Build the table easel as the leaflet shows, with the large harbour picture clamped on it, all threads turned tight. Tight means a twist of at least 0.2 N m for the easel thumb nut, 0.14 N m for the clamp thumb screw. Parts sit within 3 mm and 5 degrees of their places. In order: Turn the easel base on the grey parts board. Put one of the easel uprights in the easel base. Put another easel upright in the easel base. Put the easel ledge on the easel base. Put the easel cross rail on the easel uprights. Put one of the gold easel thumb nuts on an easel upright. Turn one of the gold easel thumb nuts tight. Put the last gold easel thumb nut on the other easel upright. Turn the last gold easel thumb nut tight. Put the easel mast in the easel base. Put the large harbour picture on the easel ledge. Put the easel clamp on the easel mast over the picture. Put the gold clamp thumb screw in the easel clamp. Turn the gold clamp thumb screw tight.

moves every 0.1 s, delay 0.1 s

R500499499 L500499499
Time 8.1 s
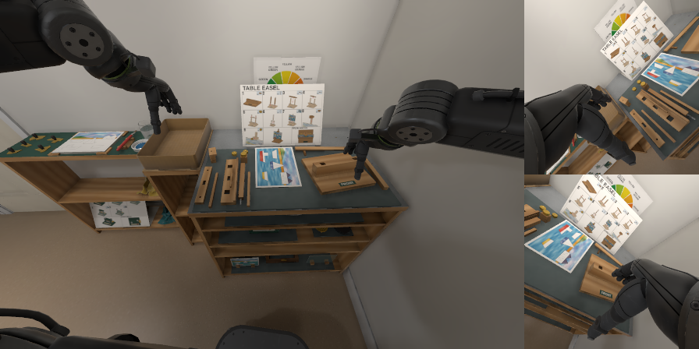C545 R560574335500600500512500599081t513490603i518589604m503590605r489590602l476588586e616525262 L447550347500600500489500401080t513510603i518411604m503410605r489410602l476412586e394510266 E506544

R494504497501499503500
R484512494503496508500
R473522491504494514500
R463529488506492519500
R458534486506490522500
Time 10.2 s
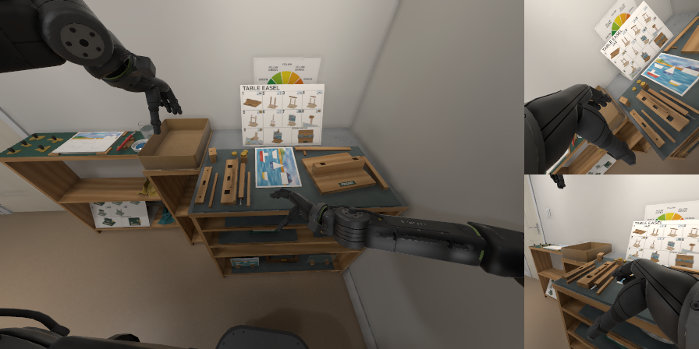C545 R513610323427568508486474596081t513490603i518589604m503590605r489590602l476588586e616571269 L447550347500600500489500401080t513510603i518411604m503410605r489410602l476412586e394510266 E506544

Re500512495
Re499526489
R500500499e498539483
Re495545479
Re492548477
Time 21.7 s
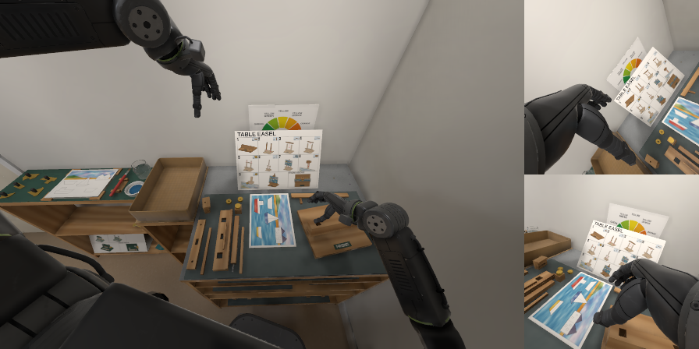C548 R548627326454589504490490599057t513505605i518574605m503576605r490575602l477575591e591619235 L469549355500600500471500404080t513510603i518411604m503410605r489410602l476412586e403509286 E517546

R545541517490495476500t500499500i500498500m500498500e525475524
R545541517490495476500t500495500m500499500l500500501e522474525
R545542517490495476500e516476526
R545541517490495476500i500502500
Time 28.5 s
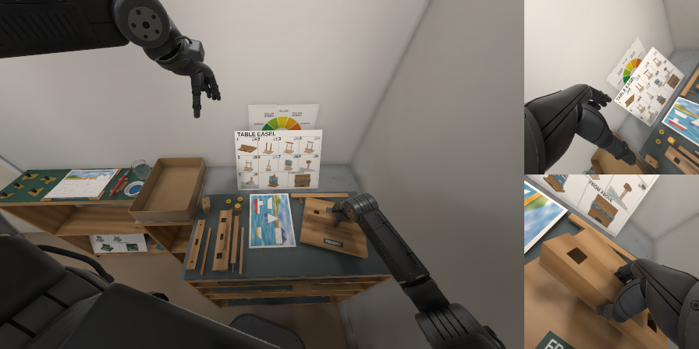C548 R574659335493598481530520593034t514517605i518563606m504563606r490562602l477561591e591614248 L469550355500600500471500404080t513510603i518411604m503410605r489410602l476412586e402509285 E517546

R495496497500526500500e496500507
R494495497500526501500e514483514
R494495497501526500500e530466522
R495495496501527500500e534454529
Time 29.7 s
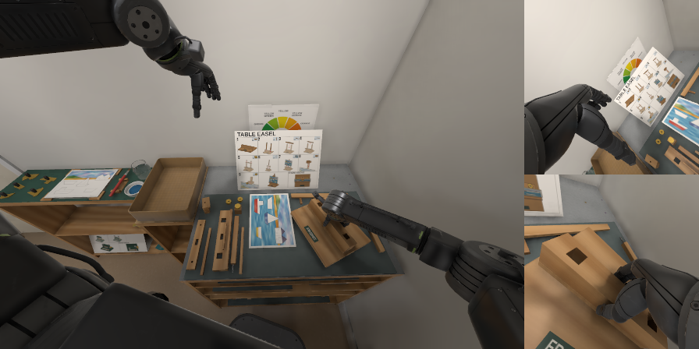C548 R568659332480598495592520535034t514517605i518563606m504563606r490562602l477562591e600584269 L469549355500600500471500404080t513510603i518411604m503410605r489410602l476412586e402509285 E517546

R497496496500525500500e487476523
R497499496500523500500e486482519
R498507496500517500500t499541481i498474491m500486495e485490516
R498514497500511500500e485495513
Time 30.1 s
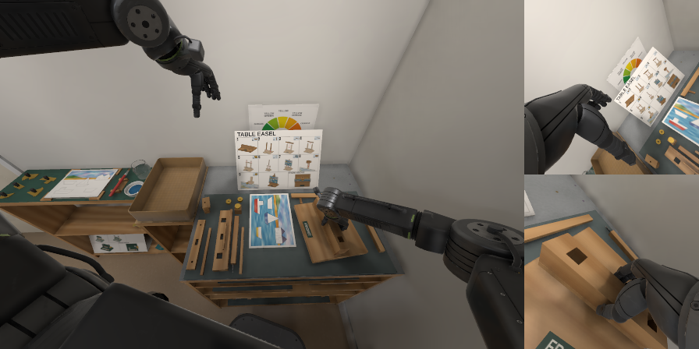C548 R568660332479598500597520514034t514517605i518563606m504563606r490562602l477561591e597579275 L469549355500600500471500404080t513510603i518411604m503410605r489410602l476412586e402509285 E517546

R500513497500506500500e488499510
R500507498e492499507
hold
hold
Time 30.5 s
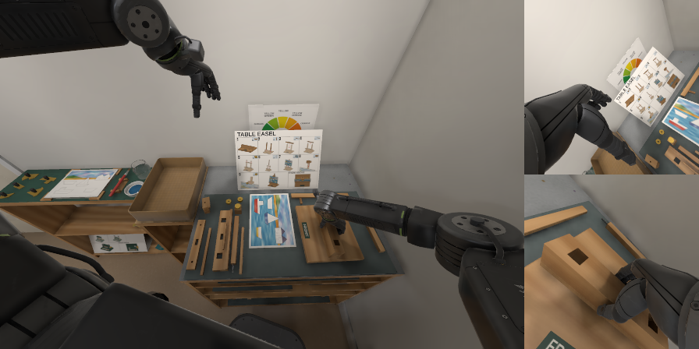C548 R567664331479598501598520509033t513517605i515563605m503563606r490562602l477561591e594578277 L469549355500600500471500404080t513510603i518411604m503410605r489410602l476412586e402509285 E517546

hold
hold
R500500499
R500504500500501501500e495501503
R500507500e492500506
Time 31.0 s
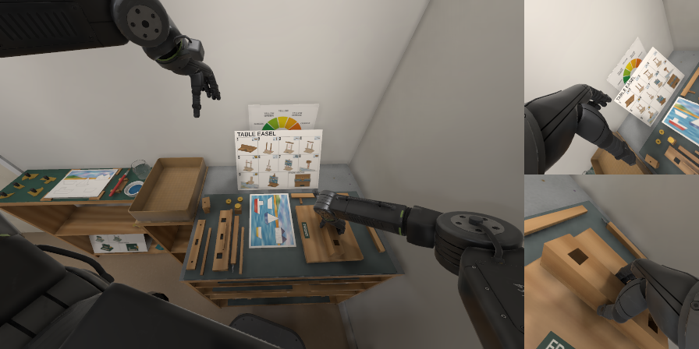C548 R567665332479598501597521509033t513517605i515563605m503563606r490562602l477561591e594578278 L469549355500600500471500404080t513510603i518411604m503410605r489410602l476412586e402509285 E517546

R501506500e493500505
R501504500501501500500e494501504
R501503499e495502503
Re497501502
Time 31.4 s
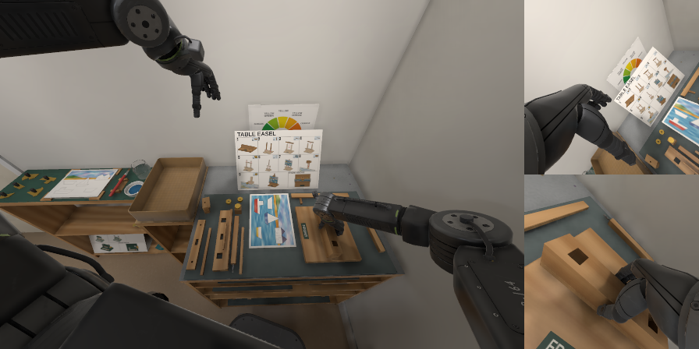C548 R567668332479598501597521508033t513517605i515563605m503563606r490562602l477561591e592579279 L469550355500600500471500404080t513510603i518411604m503410605r489410602l476412586e402509285 E517546

hold
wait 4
R501497497
hold
hold
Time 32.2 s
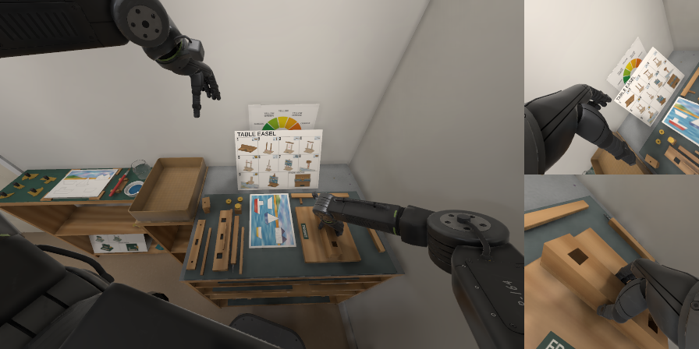C548 R568668332479598502597521508033t513517605i515563605m503563606r490562602l477561591e592579279 L469549355500600500471500404080t513510603i518411604m503410605r489410602l476412586e402509285 E517546

Rt499541481r500494499l500497501
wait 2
R500500498t498523494i501486497m501492498r500497500l500499500
Rt501500500i501500500m500499500r501500500l500500499
Rt500499500i500501500m500501500r500501500l500501499
Rt500499500i499502500m500502500r500502500l500502500
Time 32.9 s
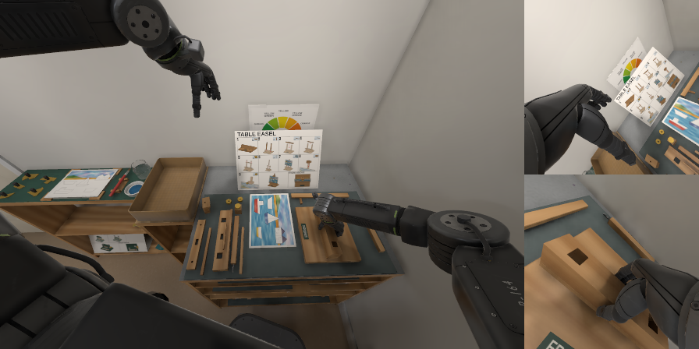C548 R568669332479598502598521507037t513514605i516564606m503564606r490563602l476562592e592579279 L469549355500600500471500404080t513510603i518411604m503410605r489410602l476412586e402509285 E517546

Rt499499500i499502500m500502500r500502500l500503500
Rt500498500i500502500m500503500r500503500l500503500
Rt500492499i501507500m500507500r500508500l501506500
R501499499t500490499i501511499m500511499r500512500l501511500
Rt500493500i501508500m500507500r500508500
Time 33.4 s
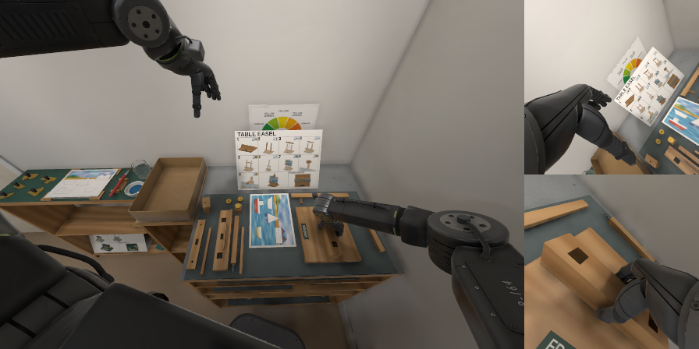C548 R568669332479598502597521508048t513509604i516570606m503569606r490569602l476568592e592579279 L469549355500600500471500404080t513510603i518411604m503410605r489410602l476412586e403509285 E517546

Ri501502500m500502500r500503500
hold
Ri501498500
Rt500501500
hold
R502493499e501492502
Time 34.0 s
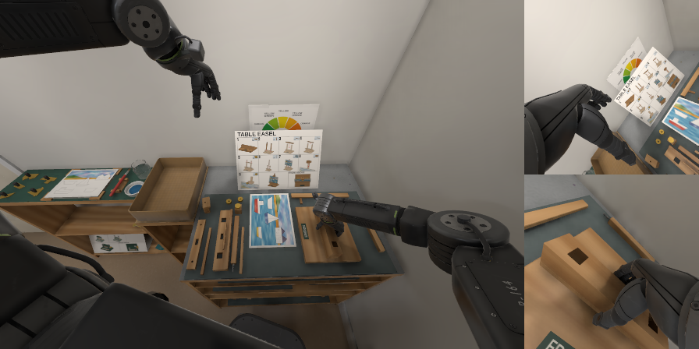C548 R568669332479598502597521507056t513505605i518574605m503574606r490575602l477576592e592579279 L469549355500600500471500404080t513510603i518411604m503410605r489410602l476412586e403509285 E517546

R504481499e505480504
R511471499e511473502
R521469500501501498500e516472498
R535476502503501497500
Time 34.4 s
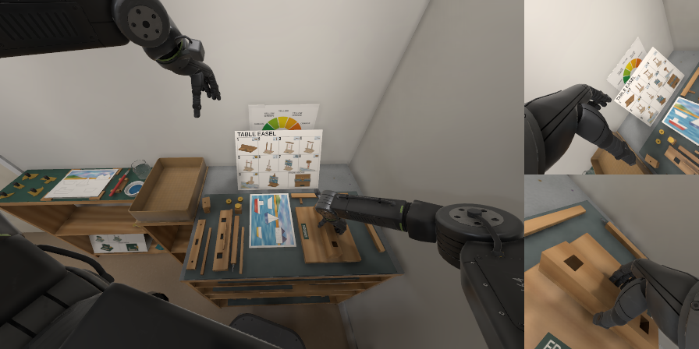C548 R570662332479598502598521508056t513505605i518574605m503574606r490575602l477576592e595572279 L469549355500600500471500404080t513510603i518411604m503410605r489410602l476412586e403509285 E517546

R550488504506502495500
R560498507507502493500
R567504508508502492500
R569507508509502491500t500505500i500495500m500494500r500495500l500495500
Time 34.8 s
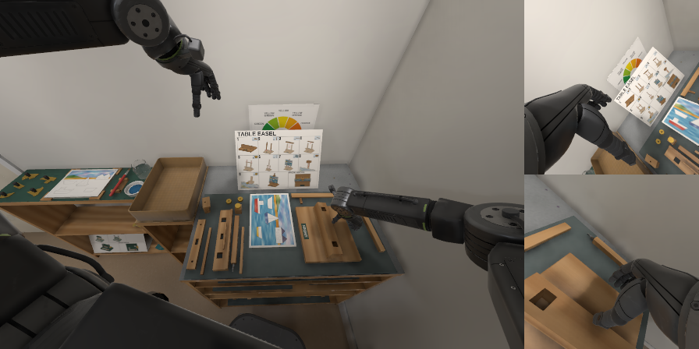C548 R587659335485599509599514507056t513505605i518574605m503574606r490575602l477576592e601570275 L469549355500600500471500404080t513510603i518411604m503410605r489410602l476412586e402509285 E517546

R571508508509502491500t500511500i500489500m500489500r500489500l500489500
R568509508509502491500t500505500i500498500m500498499r500494500l500495500
R564509507508502492500t501520497i500490499m500495499r500494500l500496500
R553513506507502493500t500502500i500496500m500497500l500498500
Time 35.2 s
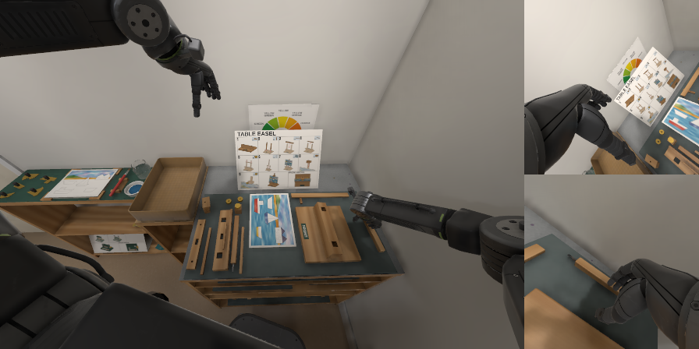C548 R608662338494598518600505505039t513515604i518566605m503567605r490566603l477567592e605572271 L469549355500600500471500404080t513510603i518411604m503410605r489410602l476412586e402509285 E517546

R538518504506501495500t500502500i500497500m500498500r500497500e495516498
R522519502t499495501i500501500m500498500e491515502
R510514500
hold
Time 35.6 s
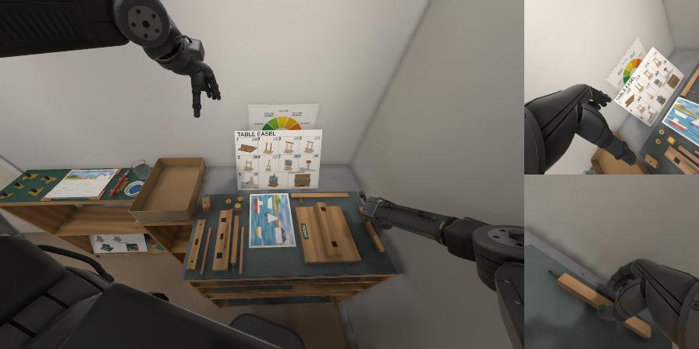C548 R618668339498597522600501505034t513517605i518563605m503563605r490564603l477565592e604577270 L469549355500600500471500404080t513510603i518411604m503410605r489410602l476412586e402509285 E517546

hold
hold
hold
R500505499500501500500
R500510500
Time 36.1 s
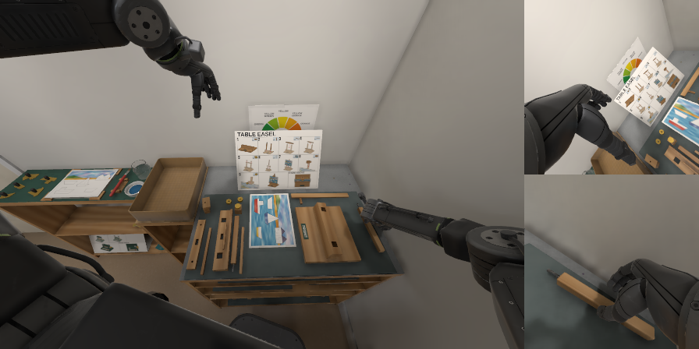C548 R618669339499597523600500504034t513516605i518563605m503563605r490564603l477565592e604578270 L469550355500600500471500404080t513510603i518411604m503410605r489410602l476412586e402509285 E517546

R500514500500501499500
R500515500
R499516499
R500514499
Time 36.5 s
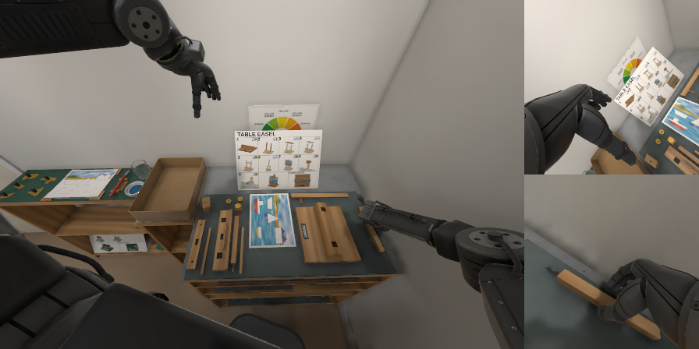C548 R618673339500597522600500504034t513516605i518563605m503563605r490564603l477565592e600582271 L469550355500600500471500404080t513510603i518411604m503410605r489410602l476412586e402509285 E517546

R500510498
R500505499
hold
Rt500503500i500498500m500497500r500496500l500498500
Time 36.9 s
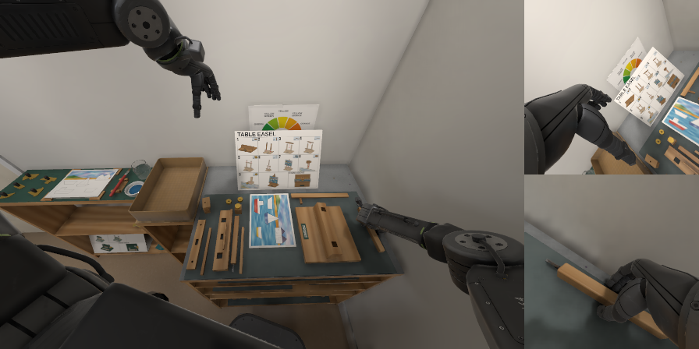C548 R618676339500597523600499504034t513516605i518563605m503563605r490564602l477565592e599584272 L469550355500600500471500404080t513510603i518411604m503410605r489410602l476412586e402509285 E517546

Rt500505500i500496500m500495500r500494500l500496500
Rt500505500i500496500l500496500
Rt500505500i500496500m500495500r500494500l500496500
Rt500505500i500496500m500495500r500494500l500496500
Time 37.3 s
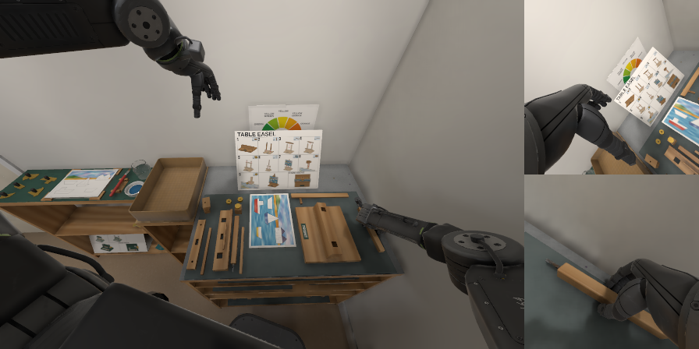C548 R618676339500597522600499504025t513521605i518559605m503558605r490559603l477561592e599584272 L469550355500600500471500404080t513510603i518411604m503410605r489410602l476412586e402509285 E517546

Rt500505500i500496500m500495500r500494500l500495500
Rt500505500i500496500m500495500r500494499l500495500
Rt500500499i500496500m501500500r500494499l500495500
Rt500500499i500495500r500499499l500495500
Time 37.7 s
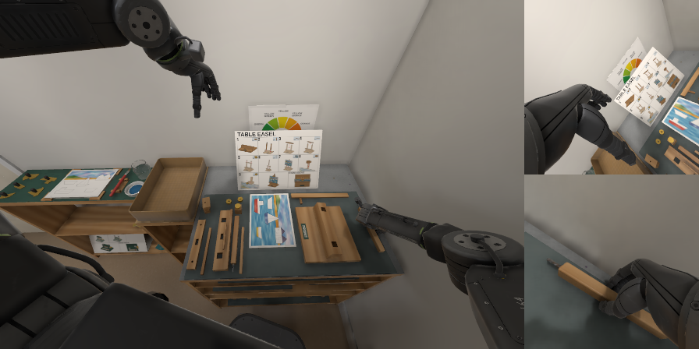C548 R618676339500597522600499504018t513524605i518555605m503554606r490554603l477555592e599584272 L469550355500600500471500404080t513510603i518411604m503410605r489410602l476412586e402509285 E517546

Ri500497500l499495500
Rt501512498i500498499m500497499r500499500
Rt501520495i500494498m500495499r500499500
R500498499t502526491i500490496m500493498r500498499l501498499
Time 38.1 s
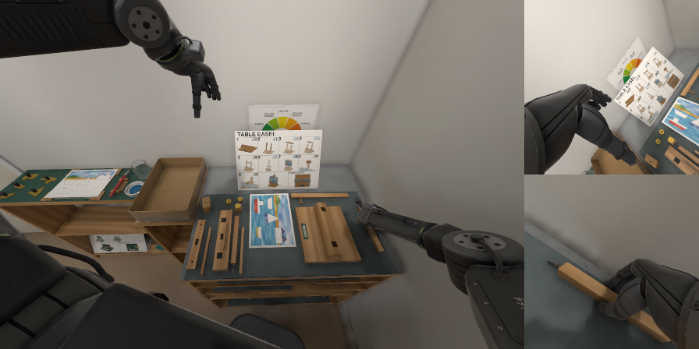C548 R618676339500597523600499504016t513524605i518553605m504553605r490553602l476551592e599584272 L469550355500600500471500404080t513510603i518411604m503410605r489410602l476412586e402509285 E517546

R500488499t501523492i499488496r500497499
R500476499i499487495m500492497l501498499
R500466499l501499500e517474498
R500461498t500522491
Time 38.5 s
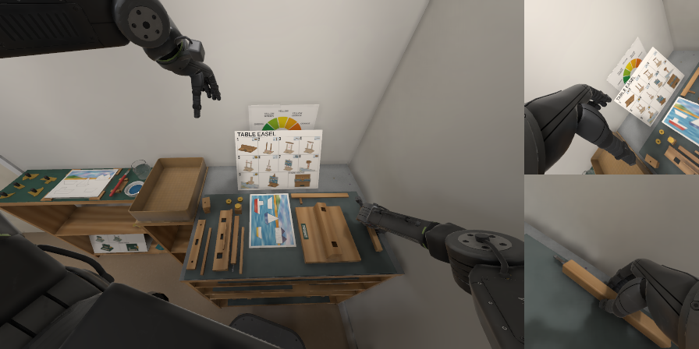C548 R618673339500597523600499504015t514526605i517554605m504553605r489552602l477550591e602580271 L469550355500600500471500404080t513510603i518411604m503410605r489410602l476412586e402509285 E517546

R500462498
R500466498
R500476499
R500486499
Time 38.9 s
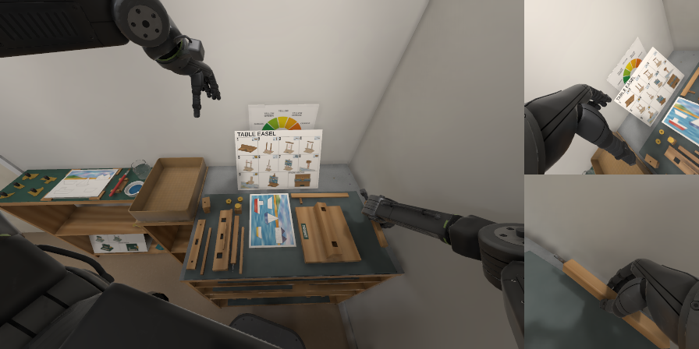C548 R618661339500597523600499504014t514526605i517554605m503553605r489552602l478550592e607572269 L469549355500600500471500404080t513510603i518411604m503410605r489410602l476412586e402509285 E517546

hold
hold
hold
hold
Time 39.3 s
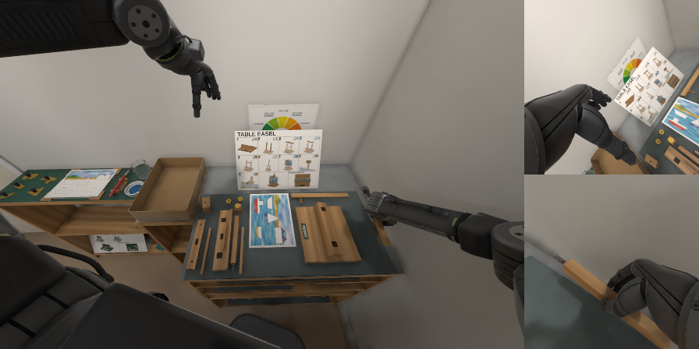C548 R618659339500597523600499504014t514526605i517554605m503553605r489552602l478550592e607571269 L469549355500600500471500404080t513510603i518411604m503410605r489410602l476412586e402509285 E517546

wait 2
Re501508496
Rt499522492i500487496l499499500e503517490
Re504525485
Re503529483
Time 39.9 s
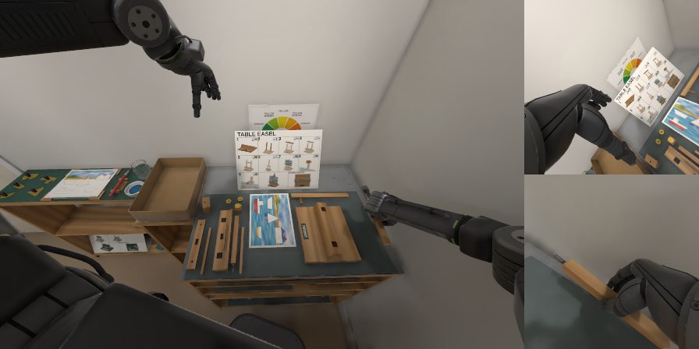C548 R618659339500597522600499504015t513526605i517554605m503553605r489552602l477550592e608575267 L469549355500600500471500404080t513510603i518411604m503410605r489410602l476412586e402509285 E517546

Re501531483
Re499531483
Re497531484
R499498505503499503500
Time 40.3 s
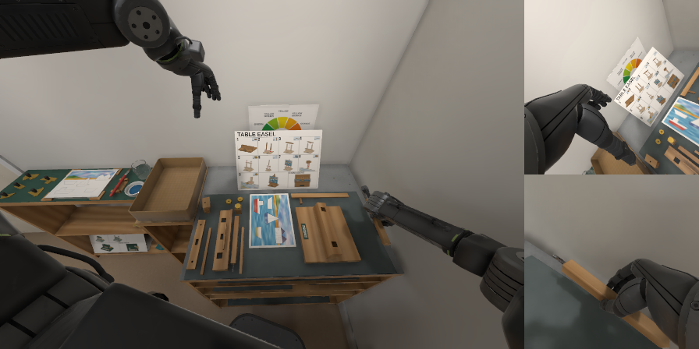C548 R618659339500598522600500504015t513526605i517553605m503552605r489552602l477550592e609584261 L469550355500600500471500404080t513510603i518411604m503410605r489410602l476412586e402509285 E517546

R496497514506497508500
R492495525509495513500
R488494533512493517500
R486492538514492519500t498522491l501499500
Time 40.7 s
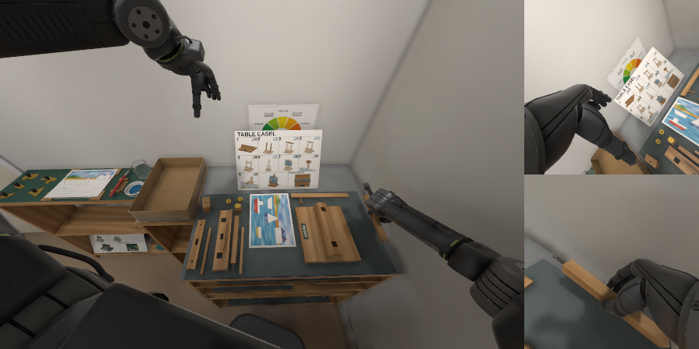C548 R616658346488595529599510508015t513526605i517553605m503552605r489552602l477550592e607587261 L469549355500600500471500404080t513510603i518411604m503410605r489410602l476412586e402509285 E517546

R485491540516492520500
R485488540518492519500
R486484539520492518500
R486480538521491516500
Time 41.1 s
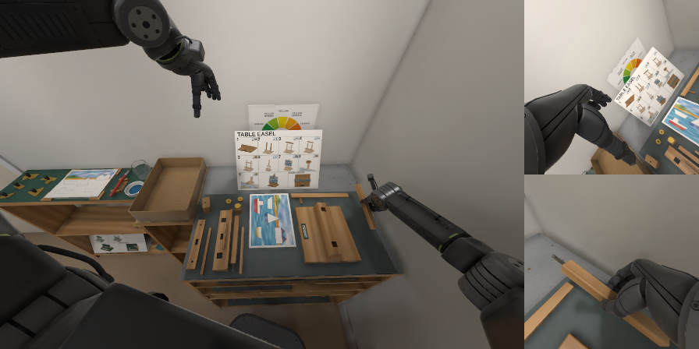C548 R611655359467584542594528520015t513526605i517553605m503552605r489552602l477550592e605588263 L469549355500600500471500404080t513510603i518411604m503410605r489410602l476412586e402509285 E517546

R487477537523491514500
R487475535524492513500
R487474534525493512500
R488472530525494510500
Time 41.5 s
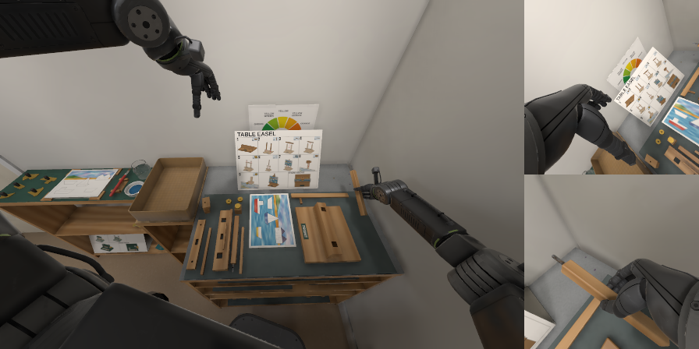C548 R607648371451566557587534535015t513526605i517553605m503552605r489552602l477550592e602589265 L469549355500600500471500404080t513510603i518411604m503410605r489410602l476412586e402509285 E517546

R489472527526495508500
R490471523527496507500
R490471521527496506500
R490471518528498505500e493497508
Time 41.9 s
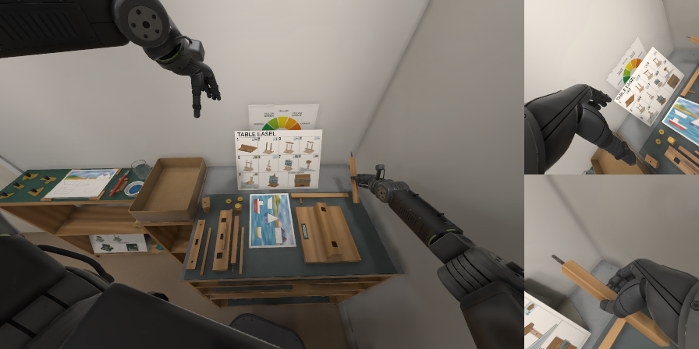C548 R603639379443545569582530549015t512526605i517553605m503552605r489552602l477550592e600591266 L469549355500600500471500404080t513510603i518411604m503410605r489410602l476412586e402509285 E517546

R492471514528500503500e496490511
R494473509528502502500e496496507
R494475504527504502500e493504503
R492479499526505502500
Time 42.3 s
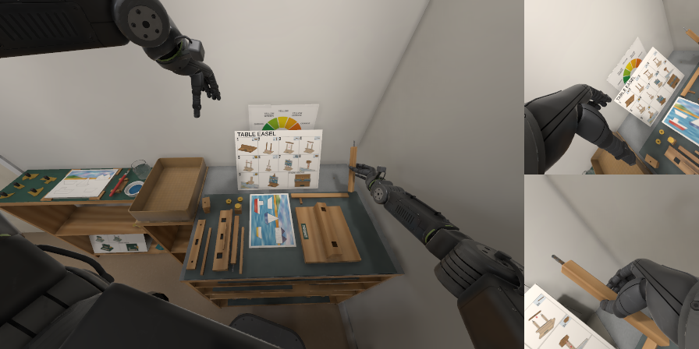C548 R601630384442521579582516556015t512526605i517553605m503552605r489552602l477550592e599589268 L469549355500600500471500404080t513510603i518411604m503410605r489410602l476412586e402509285 E517546

R491483494526507501500
R489487489525510500500
R488492484524513500500
R484498478522516501500
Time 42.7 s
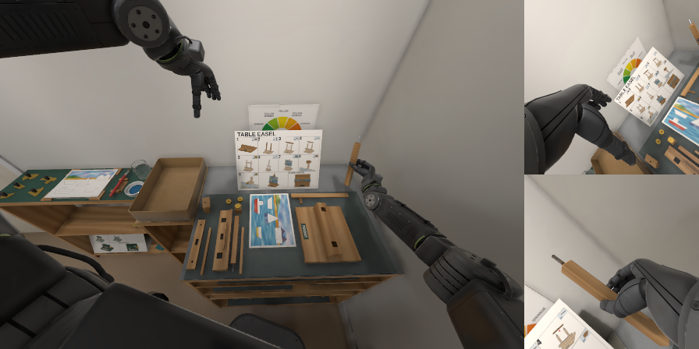C548 R598625383449499586586502551015t512526605i517553605m503552605r489552602l477550592e595596266 L469550355500600500471500404080t513510603i518411604m503410605r489410602l476412586e402509285 E517546

R481504471520519502500
R475509463517521503500
R469512455513523504500e478539472
R462512447508524506500e479539466
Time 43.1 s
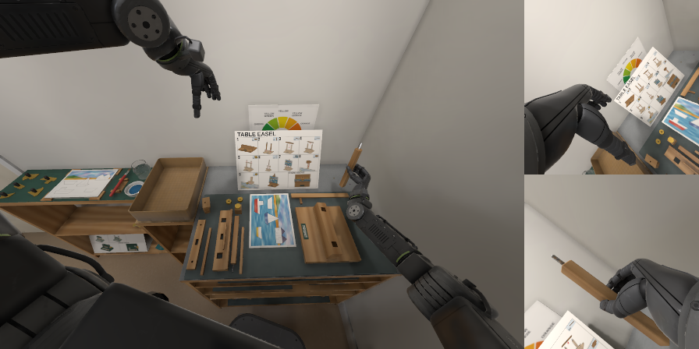C548 R592627374468482593595495531015t512526605i517553605m503552605r489552602l477550592e589607259 L469550355500600500471500404080t513510603i518411604m503410605r489410602l476412586e402509285 E517546

R458509441504525509500e479538461
R458505441500522510500
R462502446499518510500
R470505458499513508500
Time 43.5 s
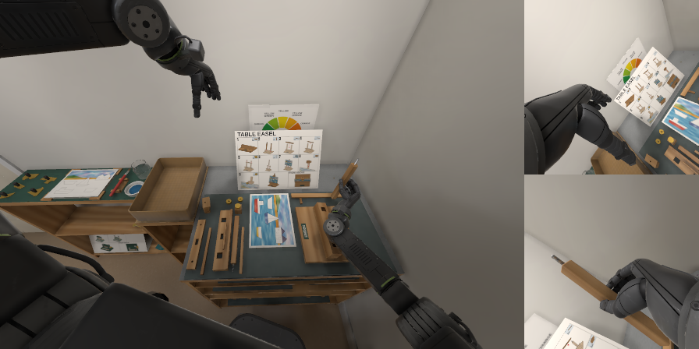C548 R580629357494478597600504507015t512526605i517553605m503552605r489552602l477550592e584618247 L469549355500600500471500404080t513510603i518411604m503410605r489410602l476412586e403509285 E517546

R478512472500508506500
R486513485
hold
R497504497
